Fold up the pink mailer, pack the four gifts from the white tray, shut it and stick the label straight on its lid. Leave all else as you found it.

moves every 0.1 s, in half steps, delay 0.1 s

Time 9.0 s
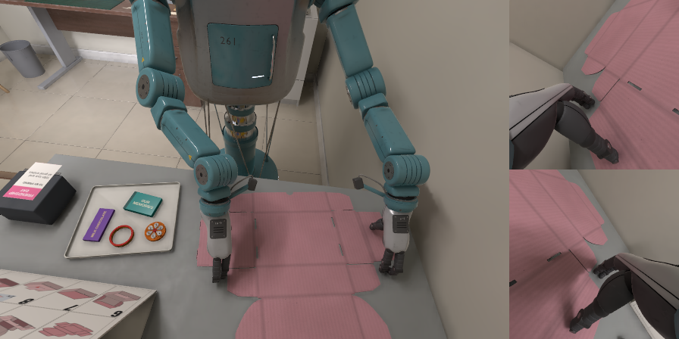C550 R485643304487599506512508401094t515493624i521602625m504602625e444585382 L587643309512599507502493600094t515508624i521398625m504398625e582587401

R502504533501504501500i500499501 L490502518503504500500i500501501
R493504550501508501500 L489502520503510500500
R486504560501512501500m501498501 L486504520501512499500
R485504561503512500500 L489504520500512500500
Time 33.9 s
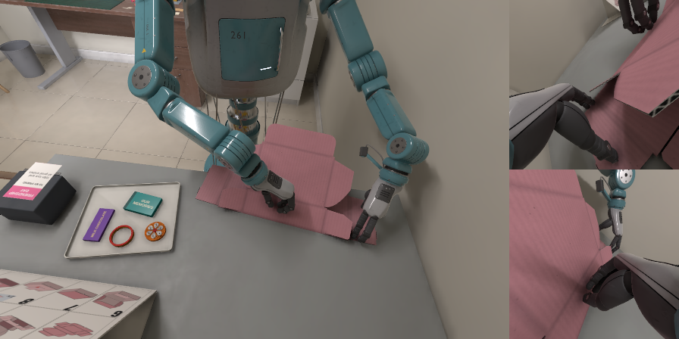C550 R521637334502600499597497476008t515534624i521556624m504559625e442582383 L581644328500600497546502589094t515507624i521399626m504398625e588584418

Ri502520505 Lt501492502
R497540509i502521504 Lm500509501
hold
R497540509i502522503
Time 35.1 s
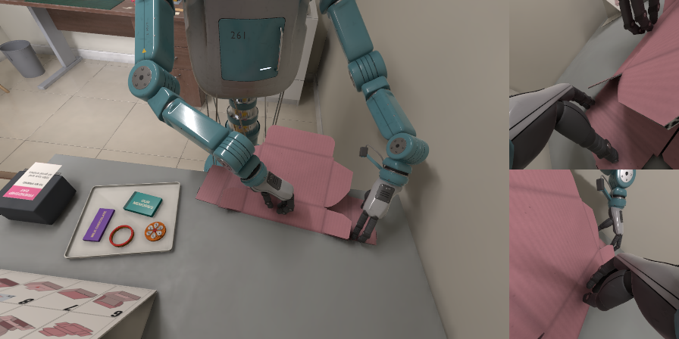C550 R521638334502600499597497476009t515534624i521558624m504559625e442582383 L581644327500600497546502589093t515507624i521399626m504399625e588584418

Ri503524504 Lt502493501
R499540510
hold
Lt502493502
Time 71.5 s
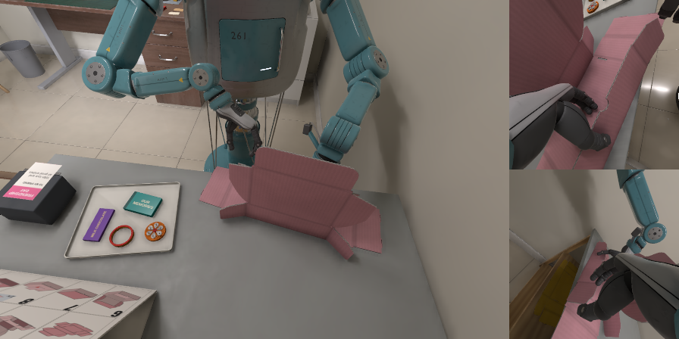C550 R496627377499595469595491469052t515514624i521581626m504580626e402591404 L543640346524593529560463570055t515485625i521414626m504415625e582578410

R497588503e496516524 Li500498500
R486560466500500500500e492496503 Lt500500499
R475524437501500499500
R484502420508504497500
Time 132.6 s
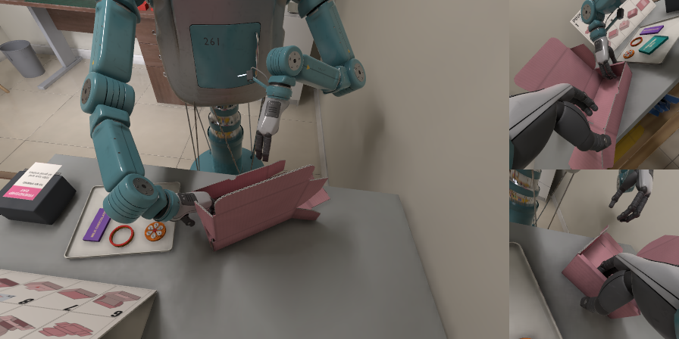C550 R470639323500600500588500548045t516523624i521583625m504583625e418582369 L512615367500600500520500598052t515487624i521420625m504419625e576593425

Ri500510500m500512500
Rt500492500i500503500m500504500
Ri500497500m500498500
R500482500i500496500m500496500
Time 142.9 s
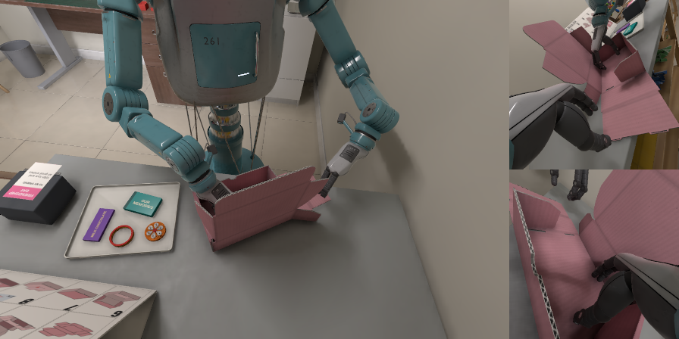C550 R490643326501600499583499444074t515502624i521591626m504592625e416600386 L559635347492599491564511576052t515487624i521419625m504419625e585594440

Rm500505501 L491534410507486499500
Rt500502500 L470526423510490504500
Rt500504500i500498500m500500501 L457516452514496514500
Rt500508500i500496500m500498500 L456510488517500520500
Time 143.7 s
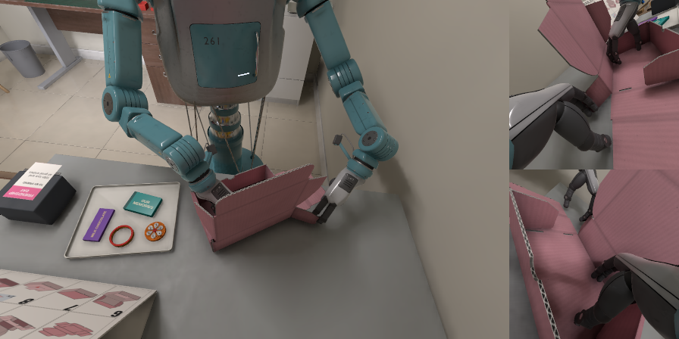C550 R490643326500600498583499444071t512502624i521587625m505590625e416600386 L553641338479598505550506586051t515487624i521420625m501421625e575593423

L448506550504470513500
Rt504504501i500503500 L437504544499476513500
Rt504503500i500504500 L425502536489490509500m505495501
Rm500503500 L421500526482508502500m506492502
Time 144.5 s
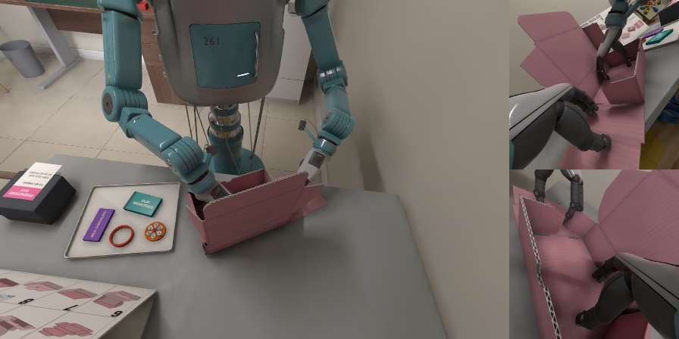C550 R489643325500600499582499443072t511502624i519589625m504589625e416600386 L535641349475596486541523588050t515487624i522419625m505423625e574604445

Rm500502501 L480496486480530483500m502490501
L480494483480532483500m503490500
L480494480481534482500i496506500m504489500
L477494478481534479500i494509500m505488499
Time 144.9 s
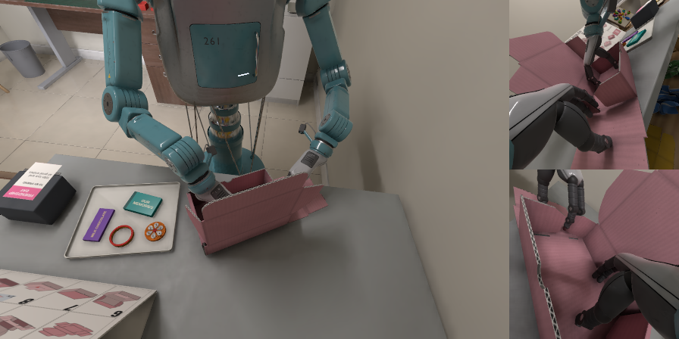C550 R489643325500600499582499443072t511501624i519589625m503588625e416600386 L533641347483596478560527575057t516490624i526412625m502423626e575602443

L473494473481532476500i494505500m504497500
L470494468483530475500t500491500i494510501m503500500
L467496459488524472500t501483499i494516501m503499500
L471500452493516470500t501477497i494522500m502501499
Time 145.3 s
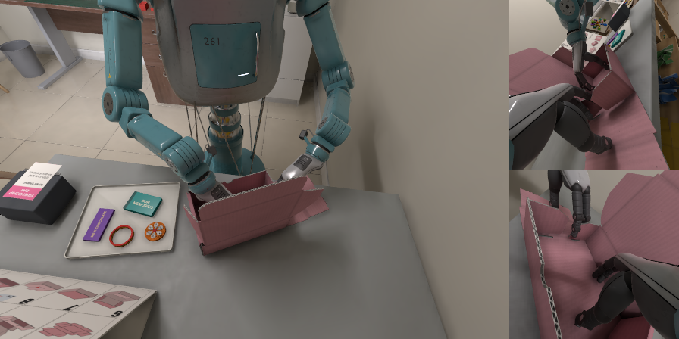C550 R489643325500600499582499443073t511501624i520590625m503589625e416600386 L529640341494595470577523559054t515487624i527403624m502432625e575600436

Ri501500500 L481504451497510472500t499503500i496519501m501488501
L488508458500504477500i495524501m501482503
L494510475504502484500i495528500m501476504
L500506497506502494500i494533500m501473504
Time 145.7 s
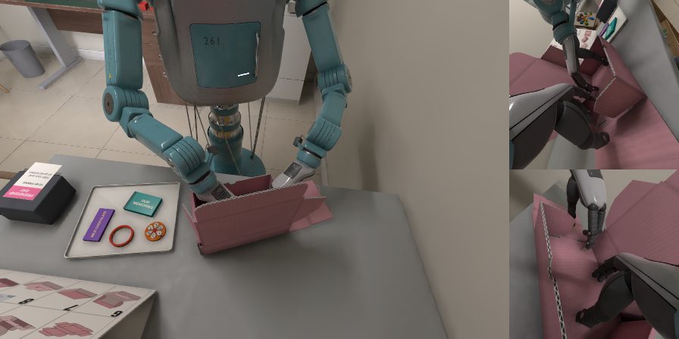C550 R490643325500600499582500443071t512505624i521591625m503591625e416600386 L526639333506594466582514556049t515484624i526399624m503440622e570598427

L509490525509504508500i494538499m502470503
L513470541513506518500i495542498m502468503
L509452531519508521500i496542496m503467502
Rt502500500 L500440514523508520500i498541494m504465501
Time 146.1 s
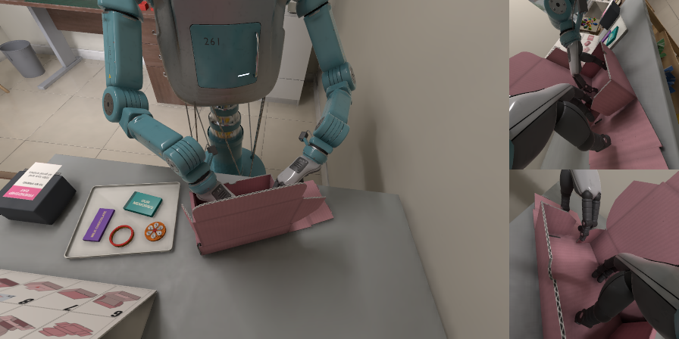C550 R490643325500600499583500444072t513503624i521590625m503590625e416600386 L528636339497596471581519555049t515487624i520424625m504422626e573598430

L509448506528508517500i501494501m502485497
L510456501527506515500i502480504m499502499
L506476500i501479504m497515501
L501494499506502503500i501489502m497516502
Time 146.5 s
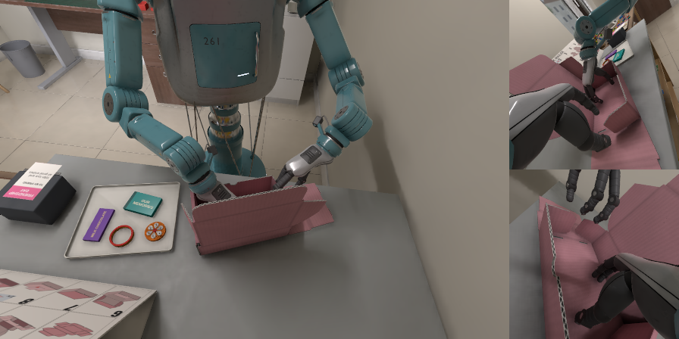C550 R490643325500600499583500444072t513503624i521590625m503590625e416600386 L529625341485598488582519555056t515487624i521427624m506404624e577593425

Lm499512501
hold
hold
Lm500501500
L499502499
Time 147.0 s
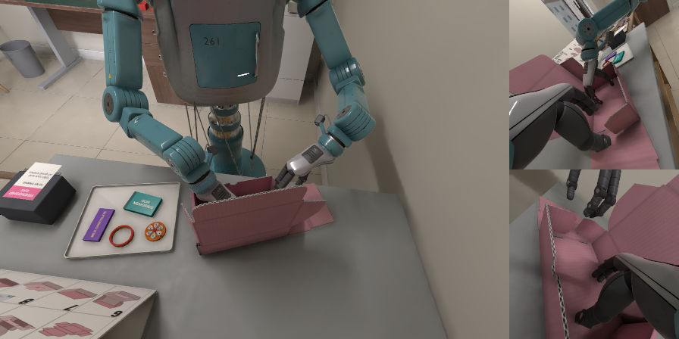C550 R490643325500600499583500444072t513503624i521590625m503590625e416600386 L529625341484598489582519554052t515487624i521420626m504419626e577592424

hold
hold
hold
L530498504508492489500
L561498506517484477500
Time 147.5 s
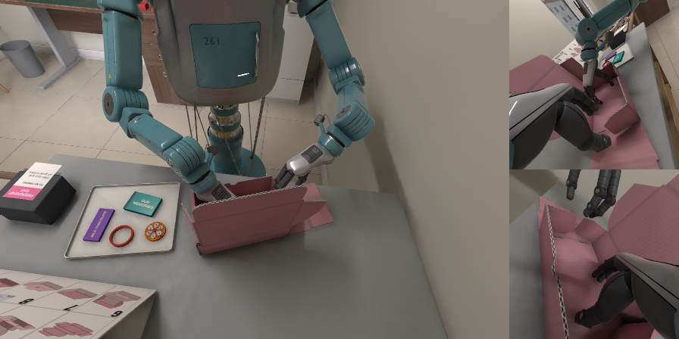C550 R490643325500600499583500444072t513503624i521590625m503590625e416600386 L529625341484598489582519554052t515487624i521420626m504420626e577592424

L578508503520478474500
L581524498518474479500
L581544492517472483500
L575560487514474486500
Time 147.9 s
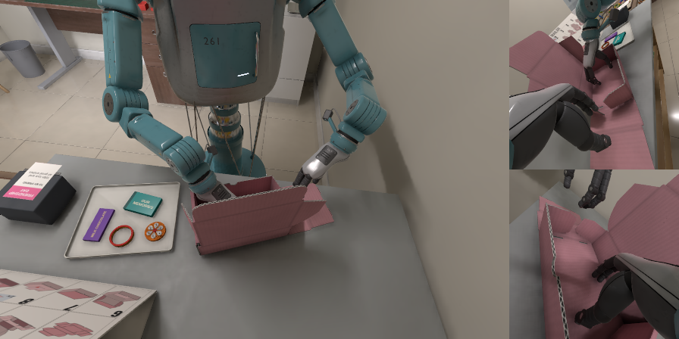C550 R490643325500600499583500444072t513503624i521590625m503590625e416600386 L544627343501600501574499567052t515487624i521420626m504420626e581588424

L552570487511482489500
L527568490508492491500
L508552494506498494500
L501532499501498499500
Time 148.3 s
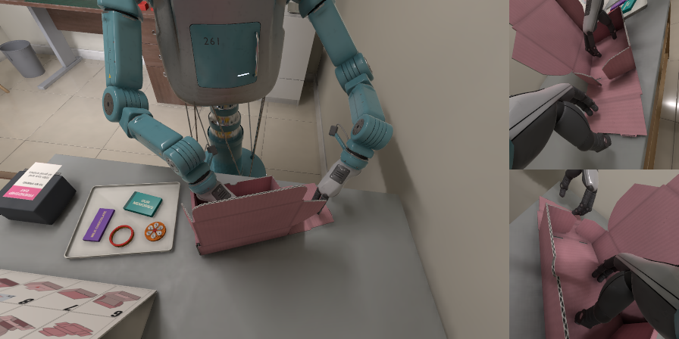C550 R490643325500600499583500444072t513503624i521590625m503590625e416600386 L555640341508599510564487576052t515487624i521420626m504420626e580588423

R497530514504494504500 L502518518499494499500i500499500
R502530521504488504500 L503516540501488499500i500497500
R505530527506484503500 L502516555504486499500
R506530531506482503500 L501516559506486497500
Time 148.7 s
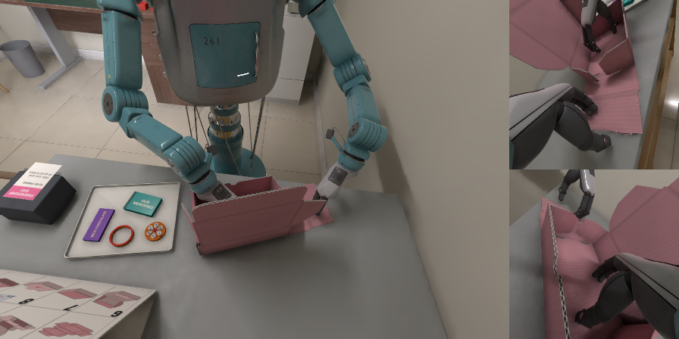C550 R490643326500600499584500446072t512504624i520591625m502590624e416600386 L555642343508599509560488579053t515487624i520417625m504420625e581590426

R507530530506482503500 L502516558506488497500i501504500
R507530530506482503500 L501516557506488497500i501505500
R507528530506484503500 L499516558506486497500i501507500
R507528532506484503500 L499516555507486499500i502507500
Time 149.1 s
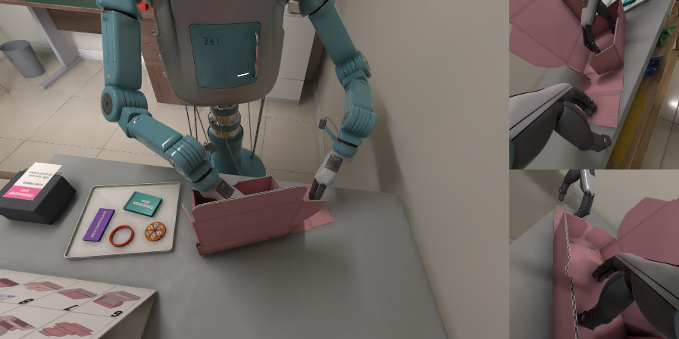C550 R492644329500600498590499456073t509503623i520591625m502590624e416599385 L555642354507599509552489585054t515487624i520415625m504420625e585592437

L500516540507492499500i502508500
R500528517 L500514520506496500500
L494508506503494506500i500506501
L489502500500488514500
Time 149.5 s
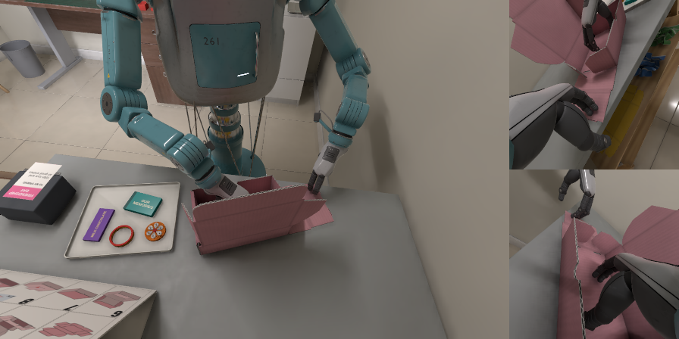C550 R493644332500600498592499462074t509502623i520591625m503590624e416599386 L555642361505599510545489588052t515487624i522420625m504419625e588593444

L483494497497486520500
L482486493493484521500i500499500m500499500
L483482489490484521500i499496500
L486486492492484520500
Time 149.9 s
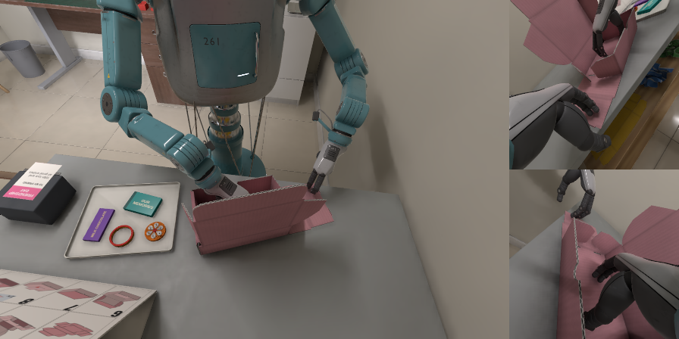C550 R493644332500600498592499462074t509501623i520591625m503590624e416600386 L551641360492599507537497593050t515487624i522424626m504420625e587595447

L491492494496490513500
hold
hold
hold
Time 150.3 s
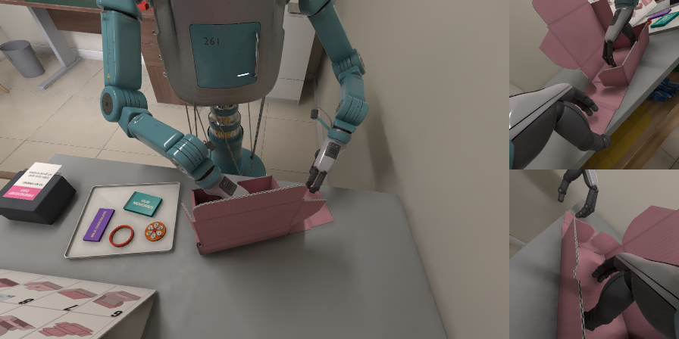C550 R493644332500600498592499462074t509501623i520591625m503590624e416599386 L549639359483598502530504595052t515487624i521420626m504419625e586596449

R492522503507512504500 L505500455506490489500
R487514496507524504500 L510500412510480479500
R481508485504532504500 L510498390511474474500
R479500479501534504500 L513502392511476474500
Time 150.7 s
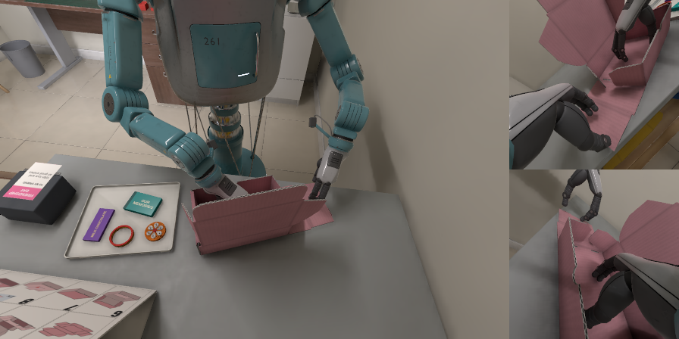C550 R493643332500600500588500452073t514503624i521591625m505591624e416600387 L551639348491599505522497598052t515487624i521420626m504419625e582597440

R481494479503534503500t501500500 L515512402505484483500
R484490479503532503500 L516524421
R491490486501520501500 L514526455500498497500
L506522486
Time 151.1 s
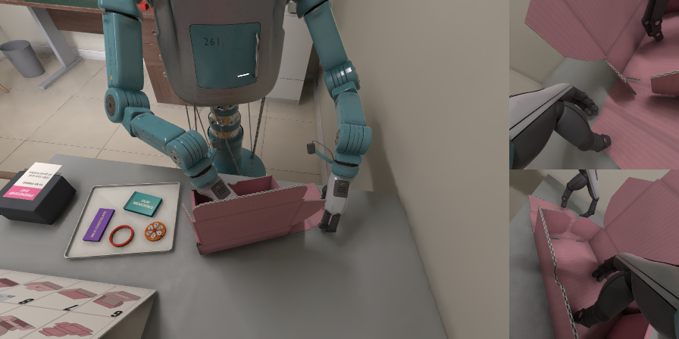C550 R489642327499600501574502433072t515503624i521591625m504591625e416601388 L554642329500600509511491599052t515487624i521420626m504419625e572593420

L499514507
L495508523
L495508537500492500500i501500499
L495508545501486499500
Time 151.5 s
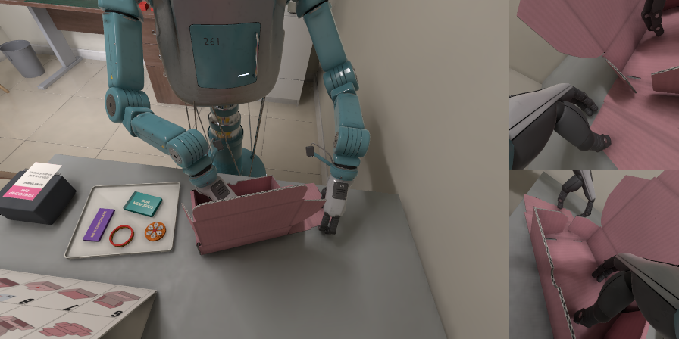C550 R489642327499600501574502432072t515503624i521591625m504591625e416601388 L554643331500600508511492599053t515487624i521419626m504419625e571593420

L493506550501482499500
R499500499500498500500 L492506548503482500500
R491500492500488500500 L491506547503482500500
R481502485500478500500 L491506544503482500500
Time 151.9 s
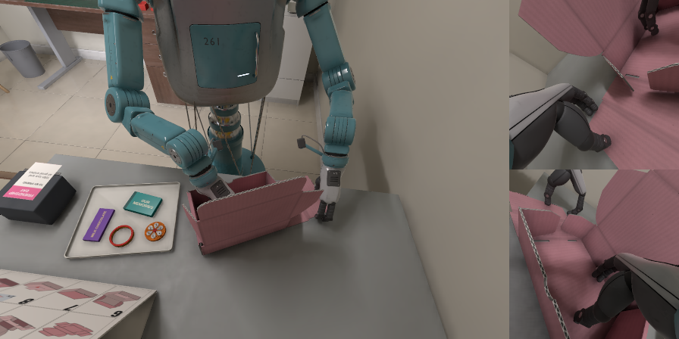C550 R489641327499600502575502434072t515503624i521591625m504591625e416601388 L552643340500600508498492600053t515487624i521419625m504419625e573598429

R480508486500476500500 L493506530503488500500i500501501
R486514489500482500500 L497504514501496501500
R493518493 L499494504499508507500i500502501
R497518497500498500500 L494484503496518513500
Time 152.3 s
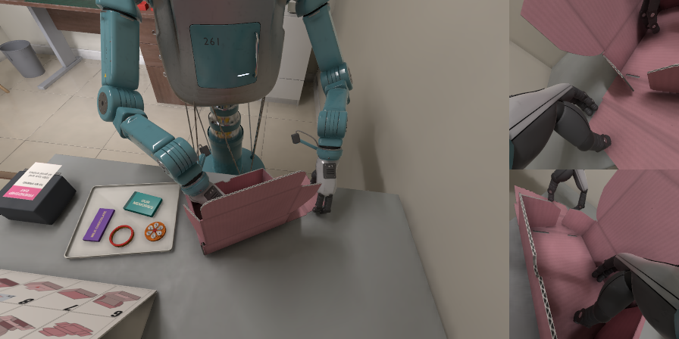C550 R486643324499600501584502445072t515503624i521591625m504590625e414599385 L551643345498600507492492599053t515487624i521418626m504419625e573600434

R496524501 L490484504493522516500
R496528501m500502500 L487492507492524517500
R494530503m500503501 L486498509490524518500i500499499
Rm500504501 L486496509489524520500
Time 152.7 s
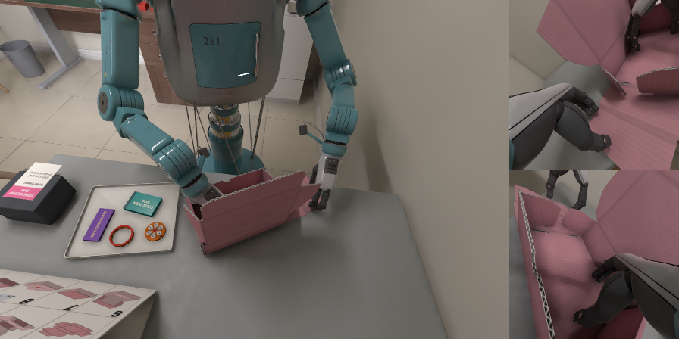C550 R486643324500600500584500446071t515502624i521590625m504588624e414599385 L548640346488599503509498600052t515487624i521421626m504419625e577599437

Rm499505501 L486498509489526520500
L486498506490524518500
Rt500501501m499506502 L493500501494514511500
Ri500501501
